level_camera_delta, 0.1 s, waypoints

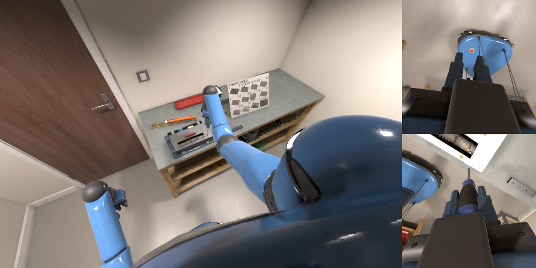R 49 689 639, 0 100 0, 38 0 92, 30. L -377 760 158, 0 100 0, 89 0 45, 22. Base. Head -27 52. Camera 1762, 0 79 61, 100 0 0

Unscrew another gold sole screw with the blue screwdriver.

R492500500500580500470 L500499499500501500500 B500500500 E503500
